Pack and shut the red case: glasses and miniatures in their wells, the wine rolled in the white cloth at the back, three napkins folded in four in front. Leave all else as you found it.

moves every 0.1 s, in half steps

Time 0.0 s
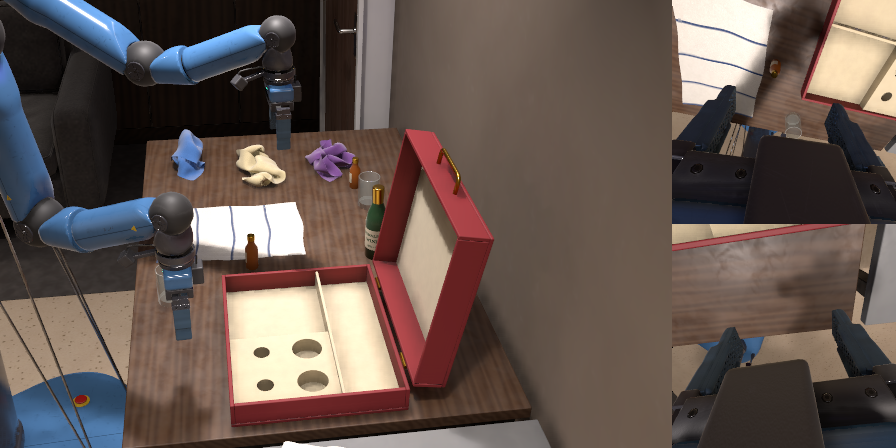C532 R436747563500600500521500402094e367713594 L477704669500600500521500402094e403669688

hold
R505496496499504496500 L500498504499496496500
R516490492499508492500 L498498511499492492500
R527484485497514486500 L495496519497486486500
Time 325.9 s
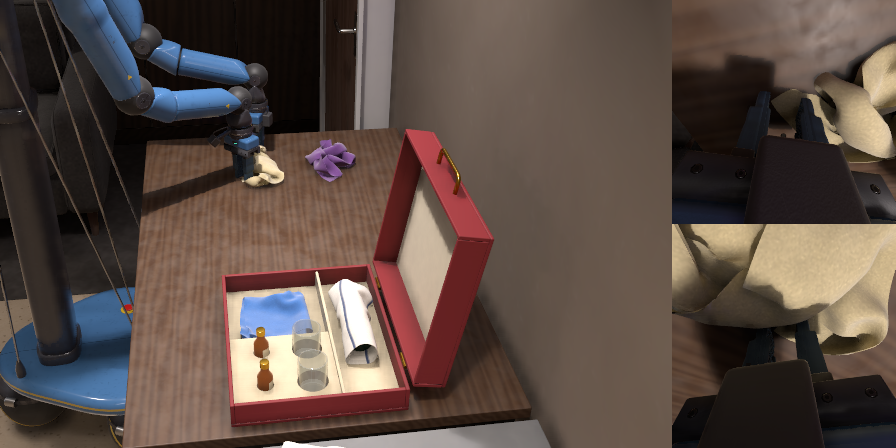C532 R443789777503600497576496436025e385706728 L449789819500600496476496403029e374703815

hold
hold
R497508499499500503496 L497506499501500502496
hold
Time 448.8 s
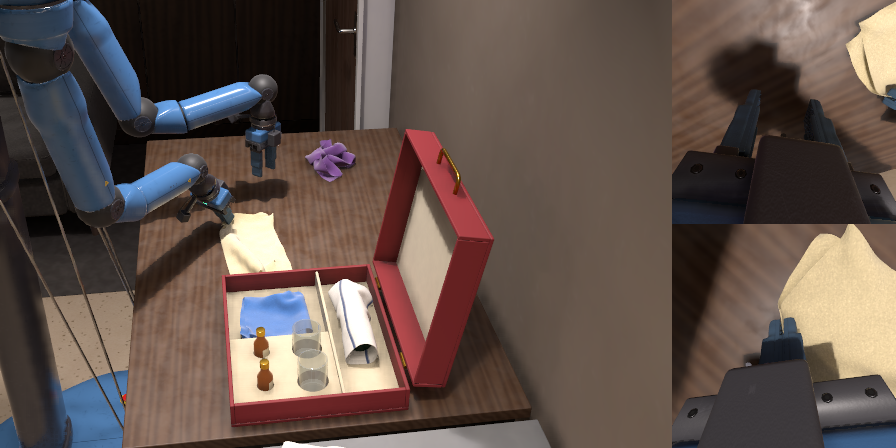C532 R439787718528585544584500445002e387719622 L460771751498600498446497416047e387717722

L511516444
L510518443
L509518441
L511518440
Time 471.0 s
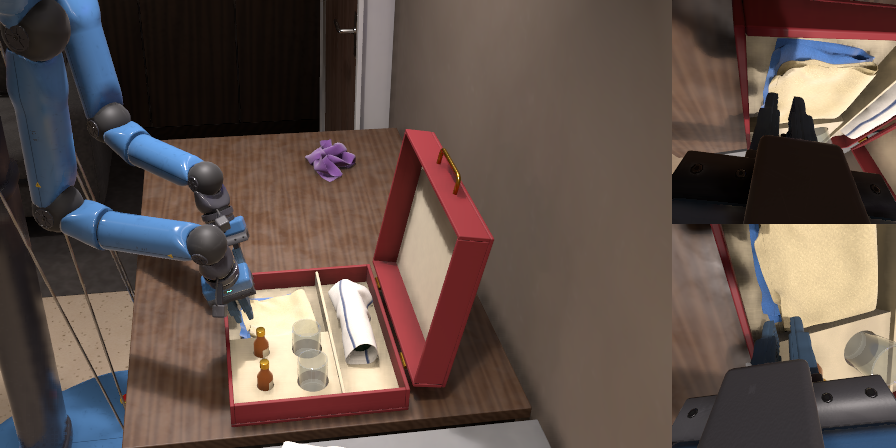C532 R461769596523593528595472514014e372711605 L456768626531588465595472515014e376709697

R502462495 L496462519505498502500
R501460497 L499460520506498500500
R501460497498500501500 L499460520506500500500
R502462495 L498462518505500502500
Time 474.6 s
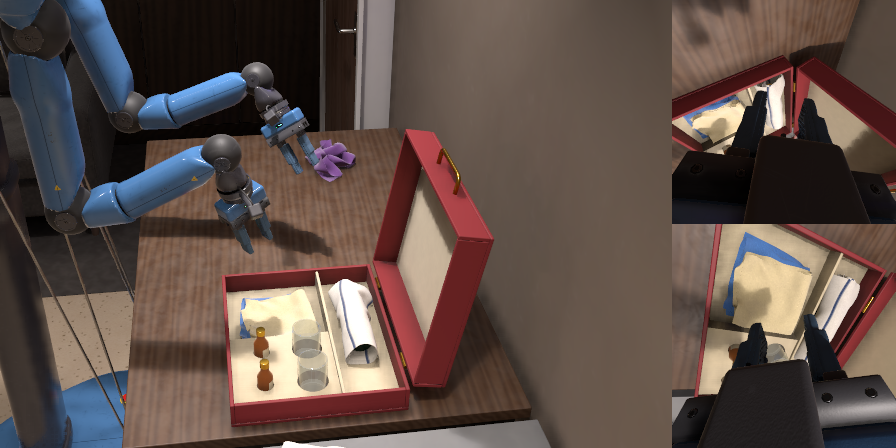C532 R468738617525596514571472564040e379711604 L493731687551579467582444492035e385708709

R504488522495486498500 L535480551503506490500
R504490516497490497500 L524486534502504493500
L512492515
R501500502500500500503 L502498506
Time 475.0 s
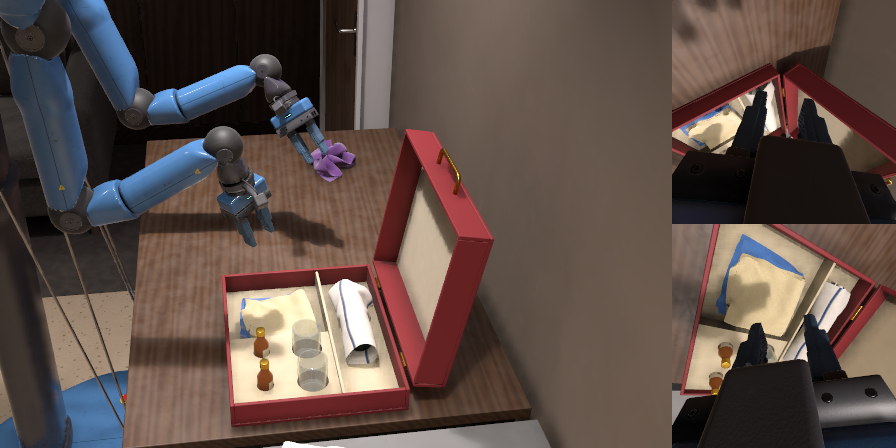C532 R468737620526596513567472569040e380711604 L497728693553577466580440490035e389707711

R500500500500500500500
hold
hold
R500500500500500500503
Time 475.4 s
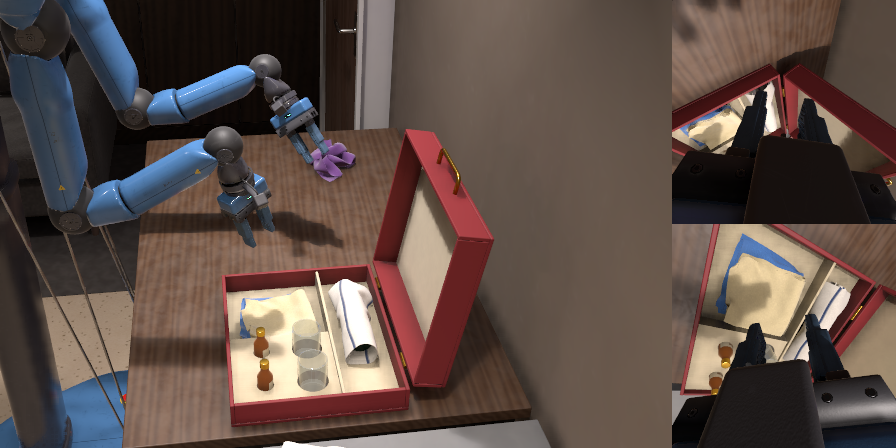C532 R468737620526596513567472569043e380711604 L497728693553577466580440490035e389707711

hold
hold
B500502500
B500507501
B500516501
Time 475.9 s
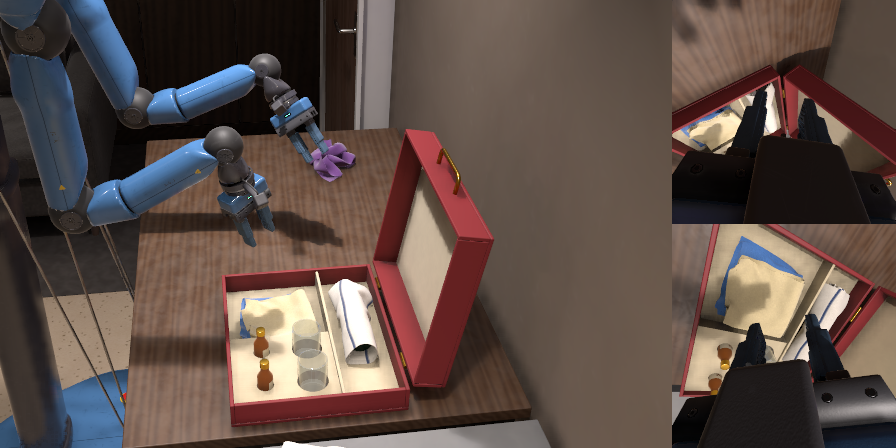C532 R468737621526596514567472569043e380711605 L497728694554578466580441490035e389707712

R498498505 B500524501
B499532502
B499539503
L498498505 B500545503
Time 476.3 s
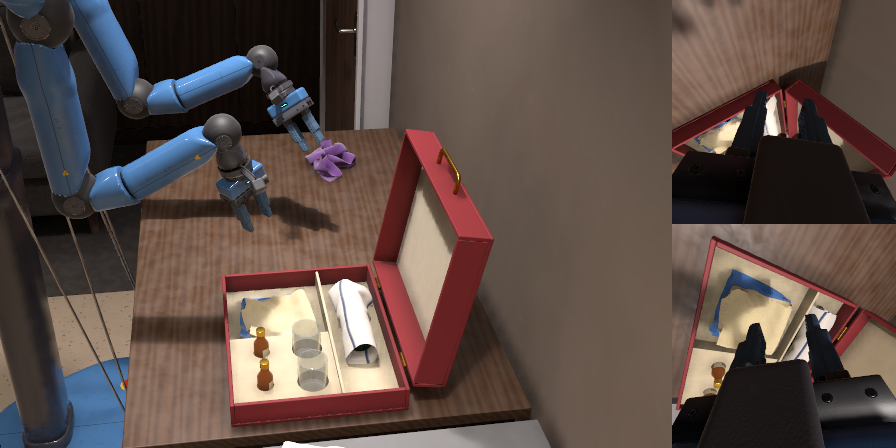C532 R466737638525596514566472570043e378711618 L494728711554577467580441490035e386707726

B500549504
B499553504
B499556504
B499558504
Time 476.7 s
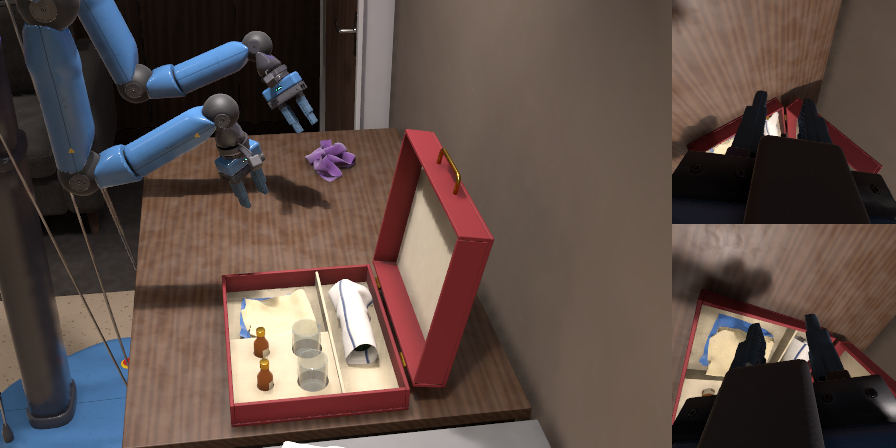C532 R462737663525596514565472570043e374711642 L489728736554578467580441491035e381707749

B499559504
B499559504
B500556504
B500553504
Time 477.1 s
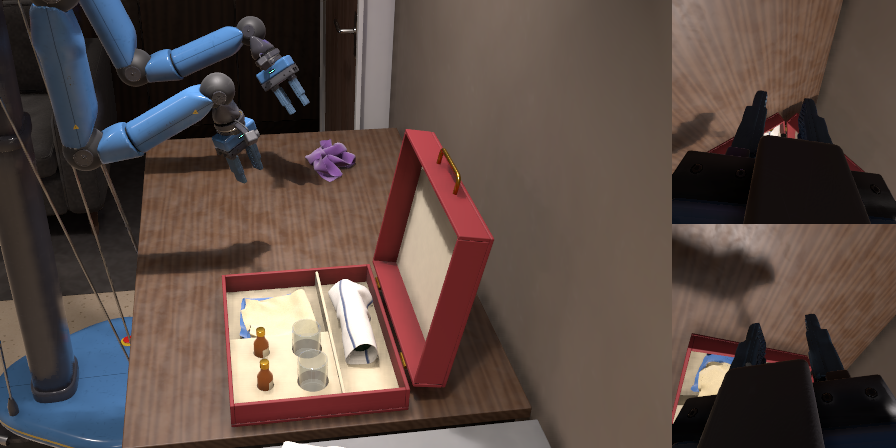C532 R457737687525596514565473571043e370711667 L484728761555577468580440492035e376707774

B499549504
B499544503
B500538503
B500532502
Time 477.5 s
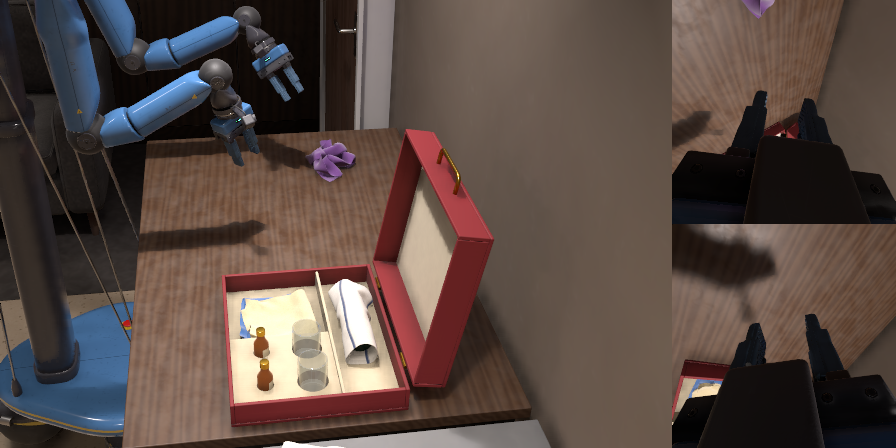C532 R453737710525596514564473572043e366711687 L479728784555577468580440493035e371707794

B500524502
B500516501
B500507500
hold
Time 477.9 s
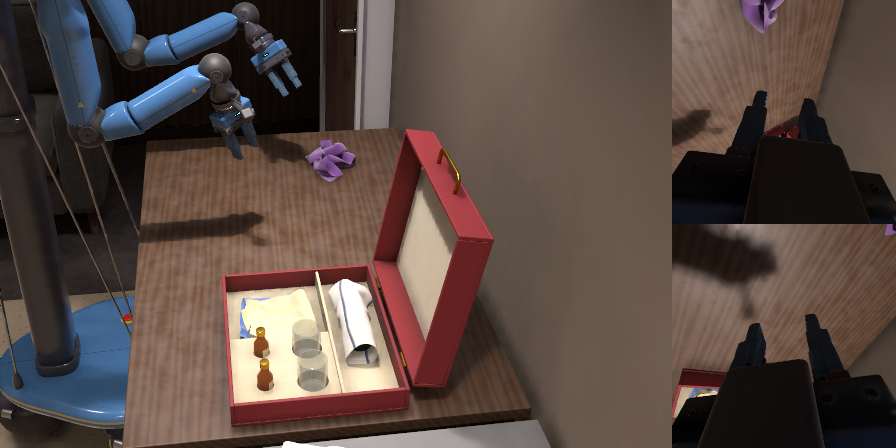C532 R452737716525596514564473572043e365711695 L478728790555577468580440494035e369707802

hold
hold
hold
hold
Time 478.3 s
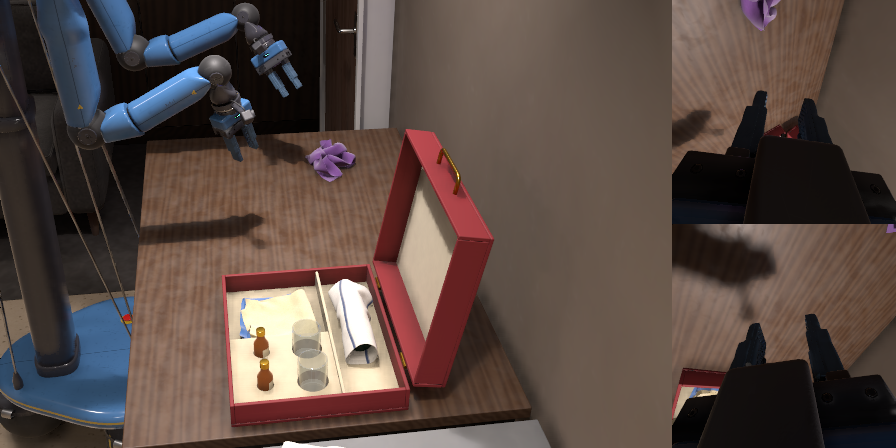C532 R452737715525596515564472572043e365711694 L478728788555577469580440493035e369707802

hold
hold
hold
hold
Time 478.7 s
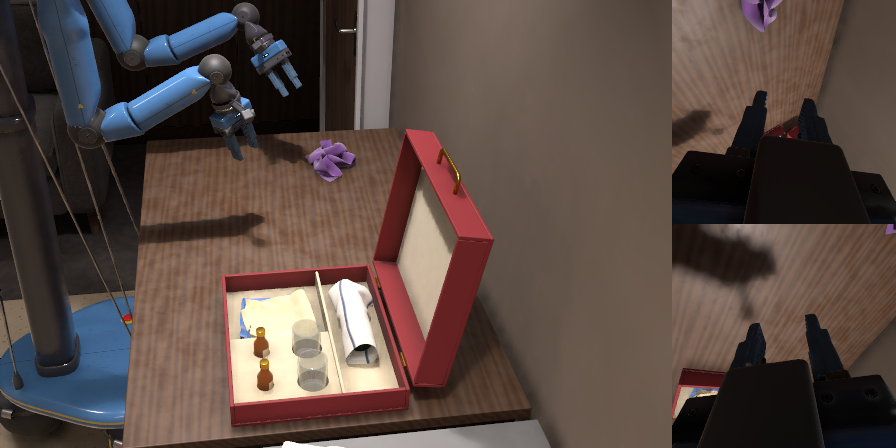C532 R452737715525596515564472572043e365711694 L478728789555577469580440493035e369707802

hold
R500506500 L500506500
R499518503e500518500 L499520503e500518500
R499534503e500536500 L499534503e500536500
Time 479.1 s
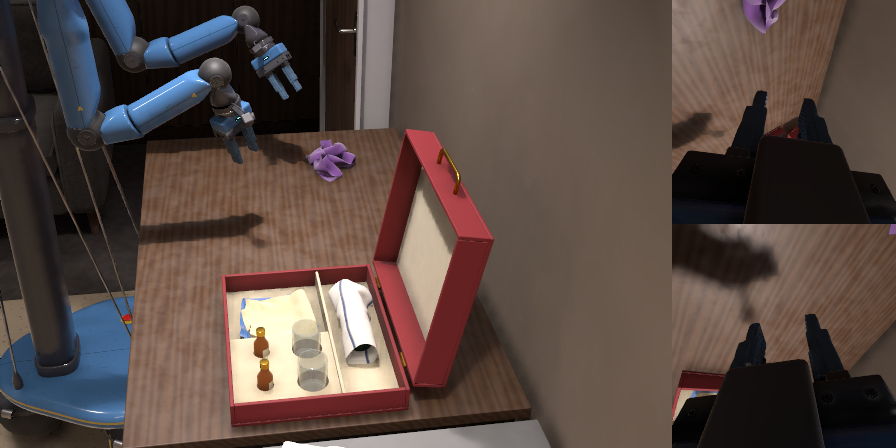C532 R452739715525596515564472572043e365713694 L478730789555577469580440493035e369708802

R500546500e498544501 L500546500e498544501
R502550499e497542499 L501550497e497542499
R501546497e498540501 L499546498e497542499
R499538498e500540500 L500538500e500540500
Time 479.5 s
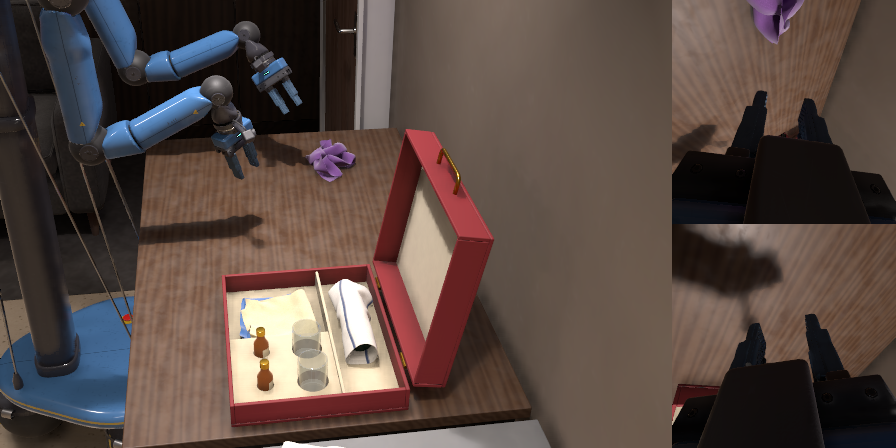C532 R452751715525596515564472572043e364722694 L478742789555577469580441493035e369717802

R498536501e500540500 L498536501e500540500
R499534503e502540499 L498536501e500540500
R500524500e504538500 L500526500e504538500
hold
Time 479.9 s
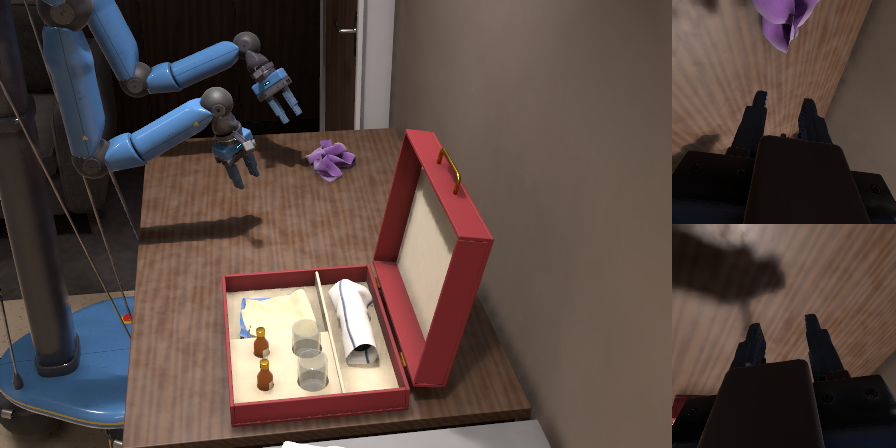C532 R452757715525596514564472572043e365731694 L478748789555577469580440493035e369726802

hold
hold
L498500501
hold
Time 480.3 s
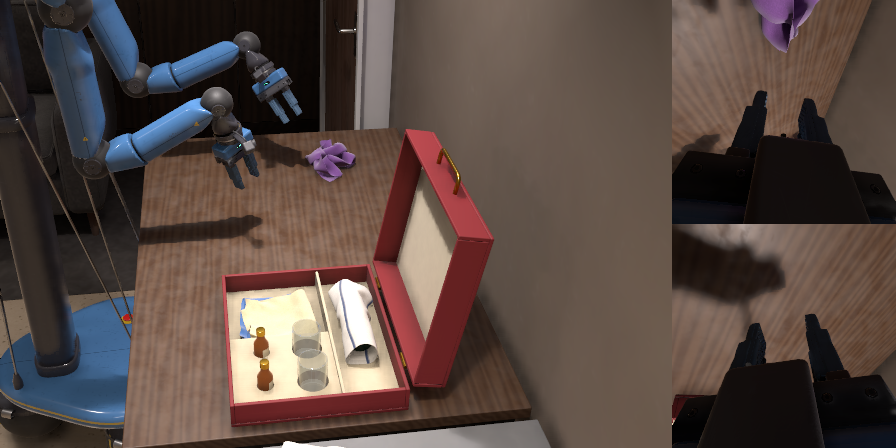C532 R452757715525596515564472572043e365731694 L478748789555577469580440493035e369727802

L503504501500498500500
L510512498503494503500
L516520498508488505497
L525530497513482506500
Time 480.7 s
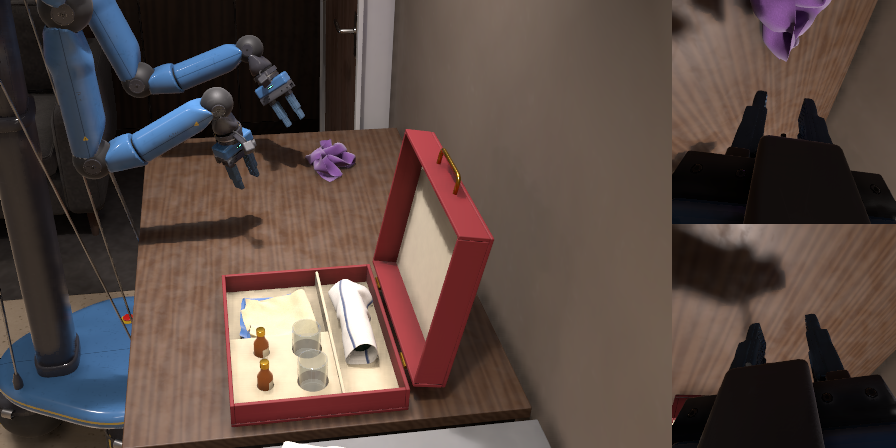C532 R452757715525596514564472572043e365731694 L480751789555580476582443496035e371726801

L531536497514478508500
L531538497514478509500
L531538497516478509500
L529538497516476509496
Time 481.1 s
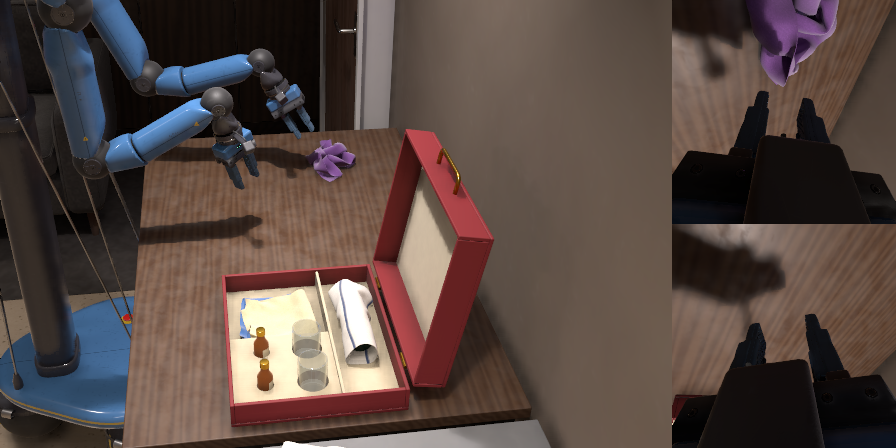C532 R452757715525596514564472572043e365731694 L487760788552585494586449504028e377723797

L529538497516476509494
L529538497514476509500
L529538497514480508500
L526538501508488503500
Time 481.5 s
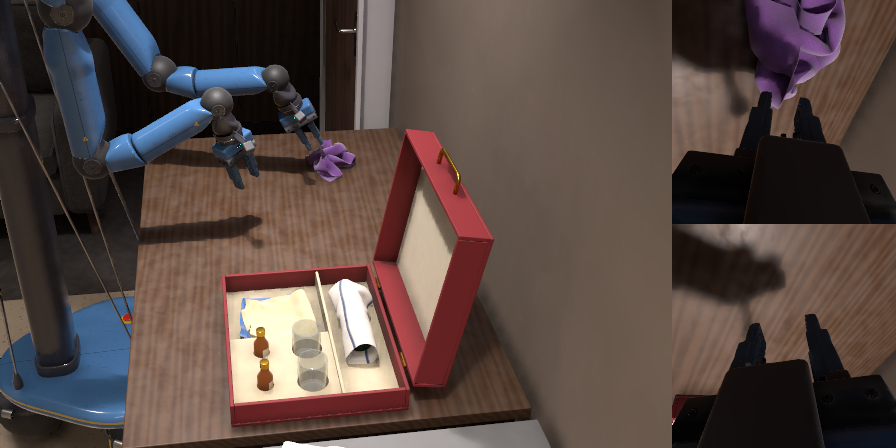C532 R452757715525596514564472572043e365731694 L494769787546588511587453513026e387718793

L522540502
L522542507
L520540507
L515530505
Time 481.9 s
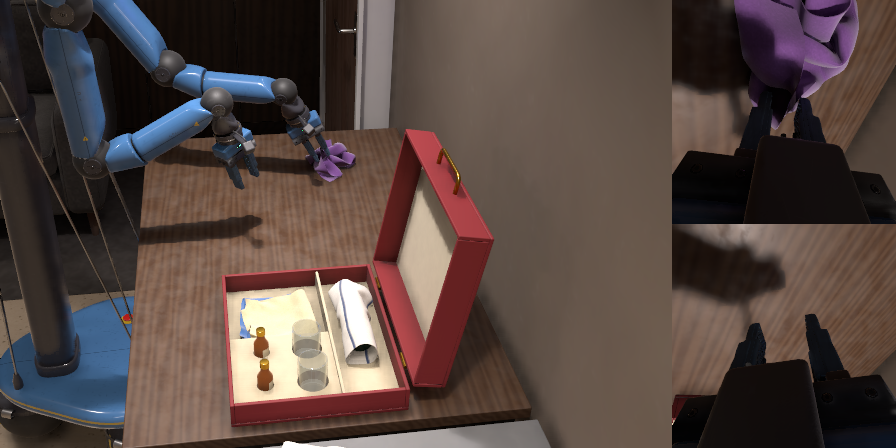C532 R452757715525596514564472572043e365731694 L499778789545588512587453514026e393714792

L510520503
hold
hold
hold
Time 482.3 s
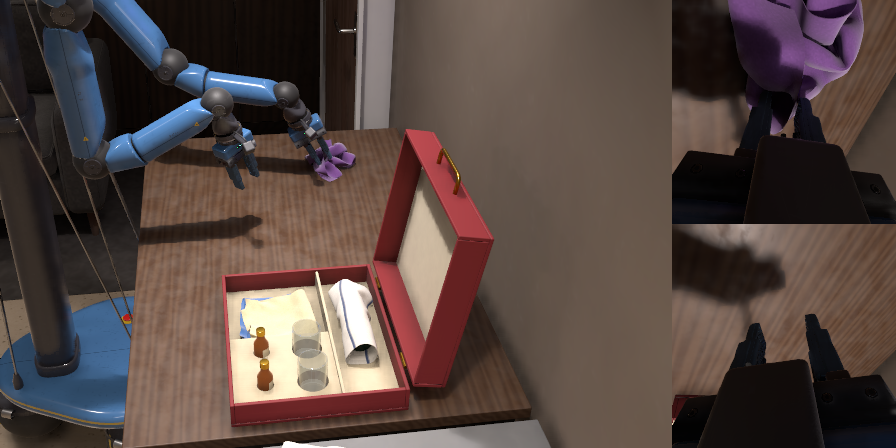C532 R452757715525596515564472572043e365731694 L500780789546588512587453514026e395713792

hold
hold
L502500499500500500490
L502500499500500500490
L500498500500500500490
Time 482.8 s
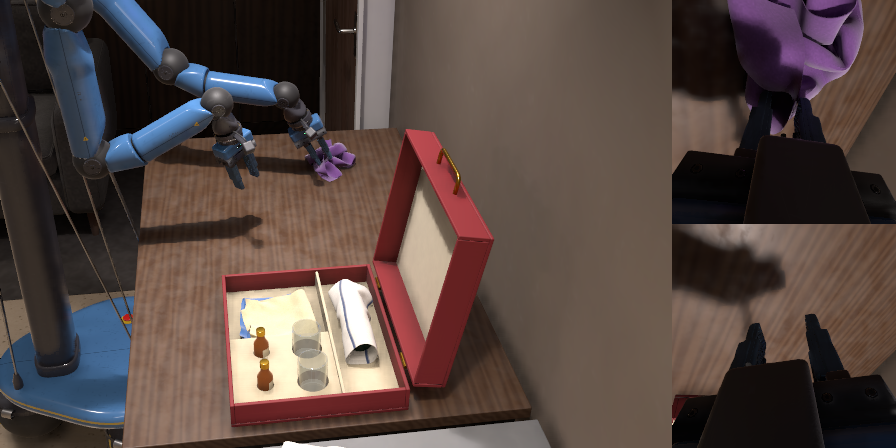C532 R452757715525596515564472572043e365731694 L500780789546588512587453514026e395713792

hold
L498500501500500500492
L500500500500500500492
L500500500500500500492
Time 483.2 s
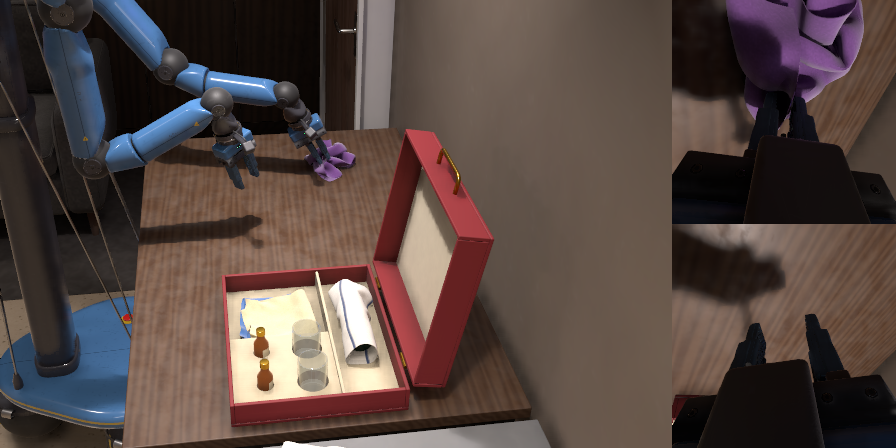C532 R452757715525596515564472572043e365731694 L500780789546588512587453514016e395713792

hold
L500500500500500500495
hold
hold
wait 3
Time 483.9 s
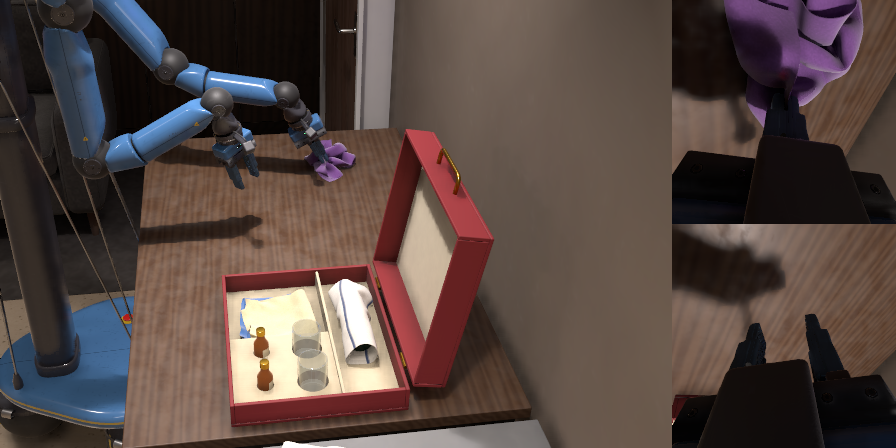C532 R452757715525596515564472572043e365731694 L500780789546588512587453514002e395713792

R499500503500502500500 L490492502
R500498504503504501500 L479484506499500503500
R498498507503506501500 L468476512
R499498509503506501500 L463470514497500503500
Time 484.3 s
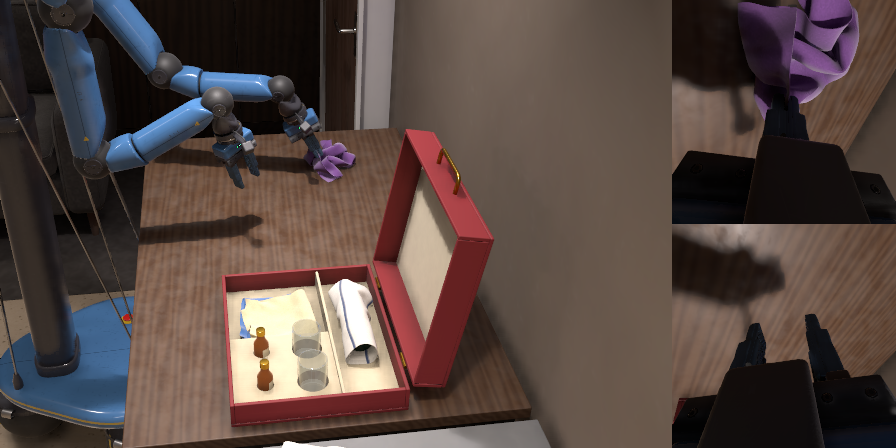C532 R452757716525596515566472570043e365731694 L496777790545589511588454514002e390716793

R497498510503506501500 L457470517
R499496509503508501500 L457472517497500503500
R499496509503508501500 L456478513498500505500
R499498509503508503500 L455482511498500505500
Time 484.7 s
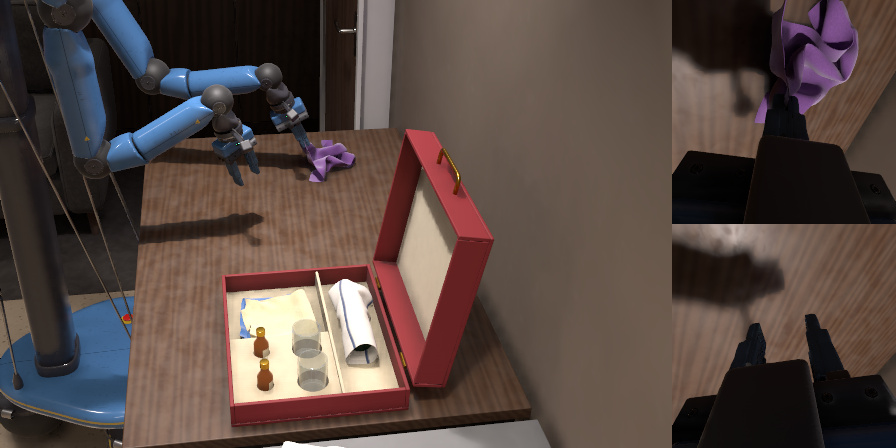C532 R452756718525596515570471565043e365731695 L486770794543590509589456515002e382721796

R499498509503508503500 L450486511496500506500
R499498509503508501500 L448488509495500508500
R500496511503506501500 L448490509495500508500
R500496511504506500500 L448492509497500508500
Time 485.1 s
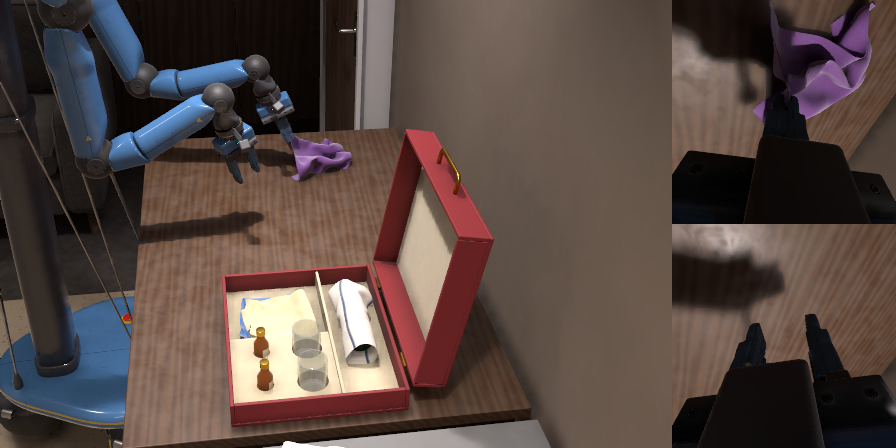C532 R452756720524596517574471560043e366731695 L474767796538592505591462517002e374725797

R499498509504508500500 L445492508497502508500
R499498509503508503500 L445492508497502508500
R499496509503508503500 L447492508495500508500
R499496509503508501500 L448492509495500508500
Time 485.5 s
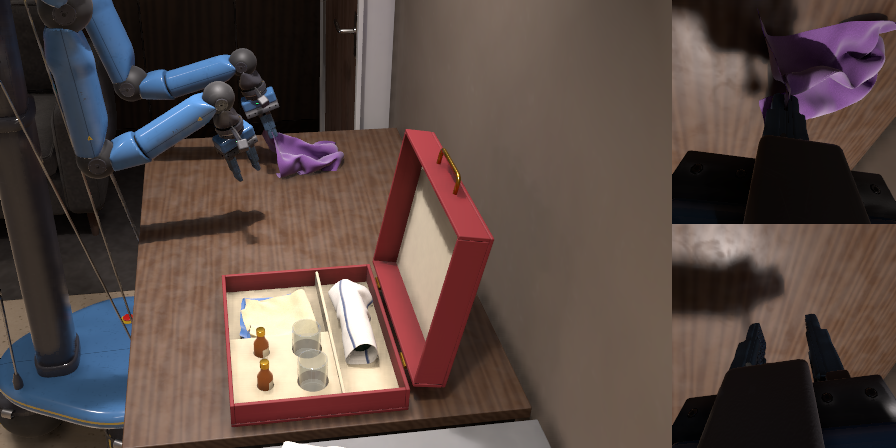C532 R452755722524596518578470554043e367731695 L462766798532595502593468517002e366728799

R499498509503506501500 L448492509497500508500
R499498509503506501500 L447492508497500508500
R501496508503508501500 L445492508497502508500
R501496508504508500500 L445492508495502508500
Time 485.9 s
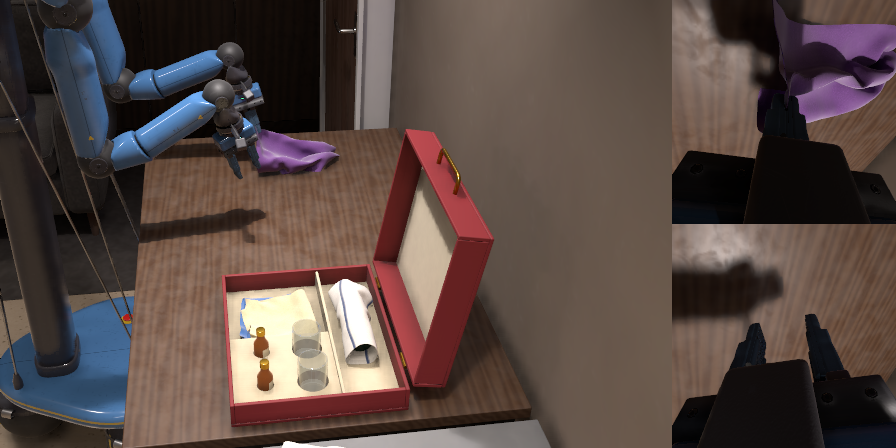C532 R452755724524595518582470549043e367731695 L450764800528596499595473517002e358730800

R499498509505508502500 L447492508495500508500
R499498509503506503500 L450492509497500508500
R501498508503506501500 L460494507498502505500
R500498506 L472496505498500505500
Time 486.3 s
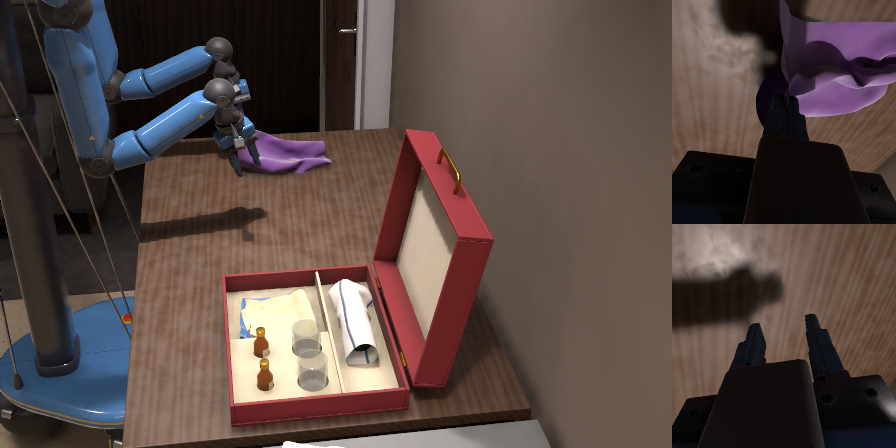C532 R452754726524595520584470545043e368731695 L440762801523597496596478517002e351731800

L486498503
hold
hold
hold
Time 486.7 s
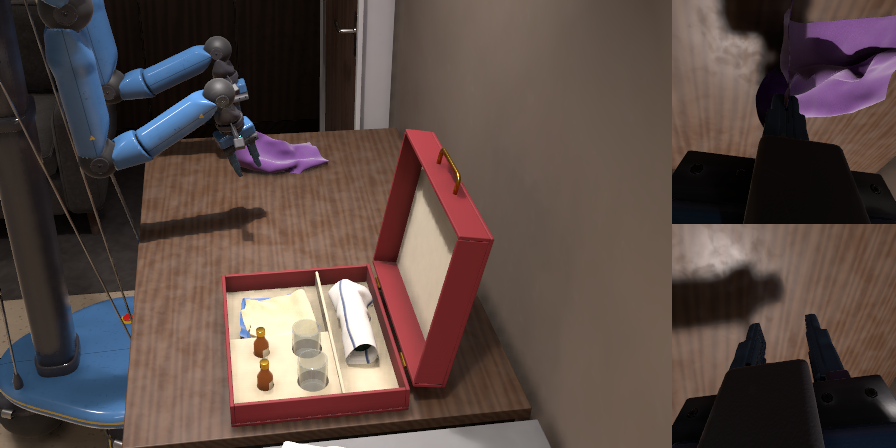C532 R452754726524595520584470545043e368731695 L439762802522597496596479518002e350731800

hold
hold
hold
hold
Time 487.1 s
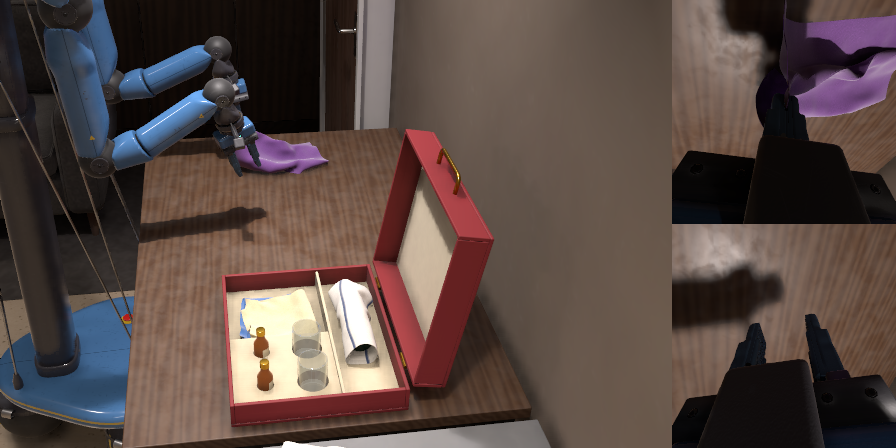C532 R452754726524595520584470545043e368731695 L439762802522597496596479518002e350731800

hold
R496490512503504501500
R496480527507508502504
R494470541511510502500
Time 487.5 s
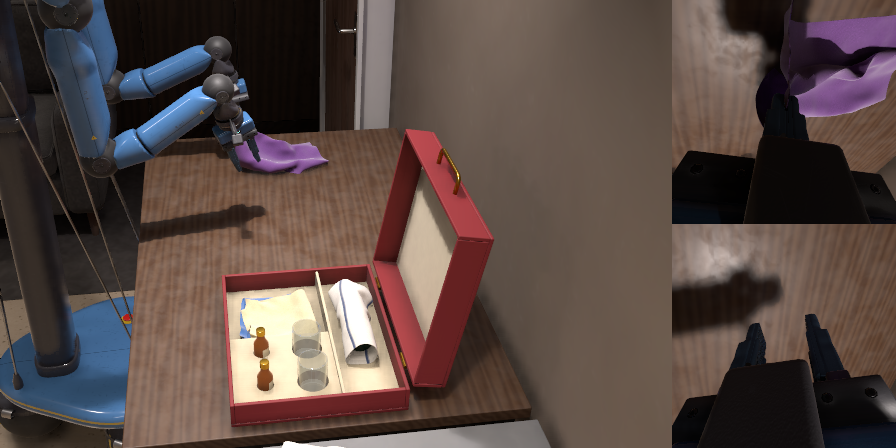C532 R451751730524595522586469540043e368731696 L439762802522597496596479518002e350731800

R492464550513512501508
R491462555513514501500
R489460556514514503506
R491460555516514502500
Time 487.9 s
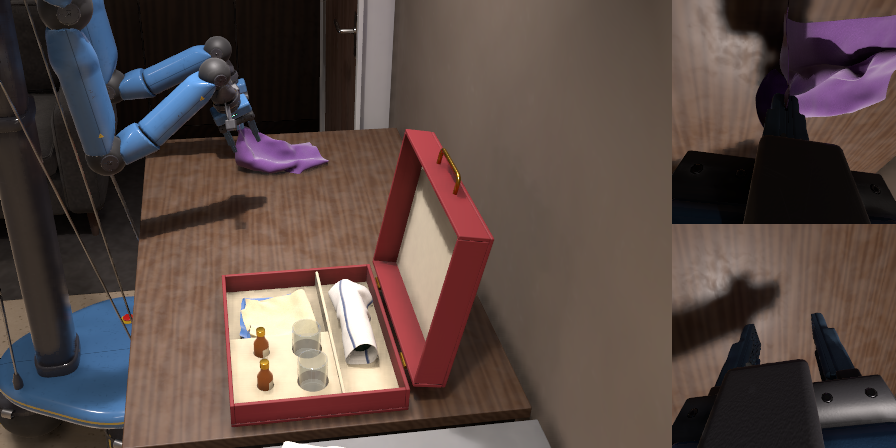C532 R450744741525593528590467529055e372731698 L439762802522597496596479518002e350731800

R491462555515514501504
R491460555515514501500
R492462550514512503500
R493470542511510502500
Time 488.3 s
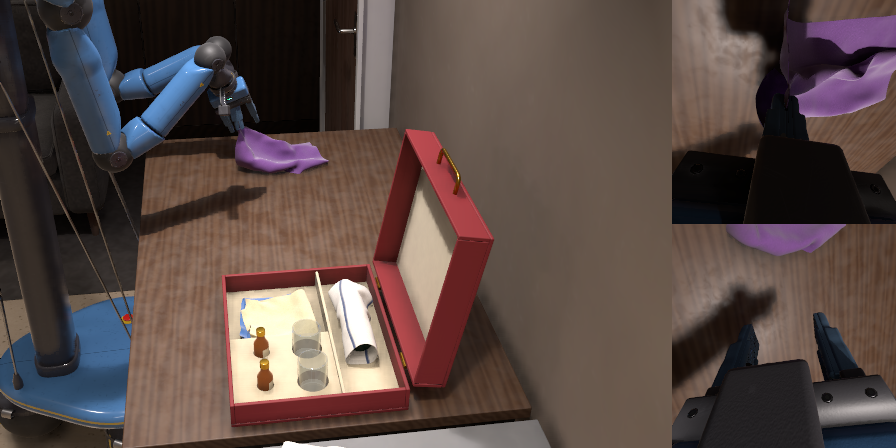C532 R448735754528589536593465514059e375730701 L439762802522597496596479518002e350731800

R494478530509506501500
hold
R499496503 L499498498
R500500500500500500500
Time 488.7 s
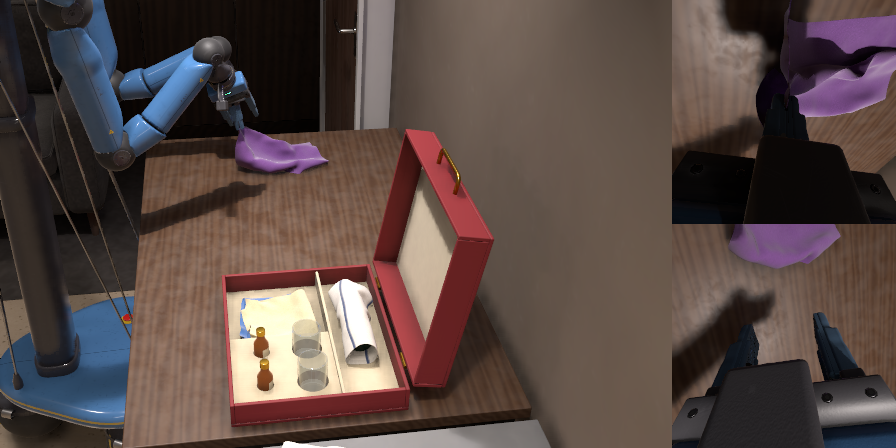C532 R447733756528588538593465512059e376730702 L439762801522597496596479518002e350731800

hold
hold
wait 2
R503500501 L488500496
R505502502499502503500 L474500493499500503500
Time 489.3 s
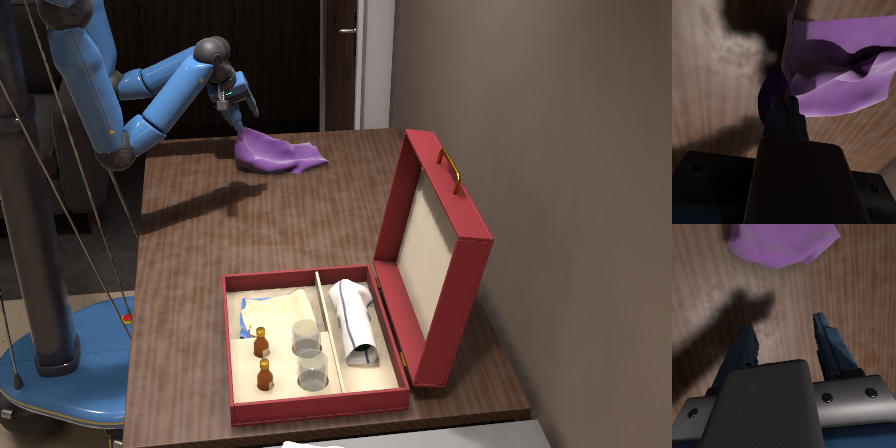C532 R447733757528588538593465512059e376730702 L438762801522597496596479518002e350731800

R508502503497502503500 L461500489
R508504505497502503497 L454500488499500503500
R510506505498502505500 L450500487500500504500
R510506505496504506496 L449498485
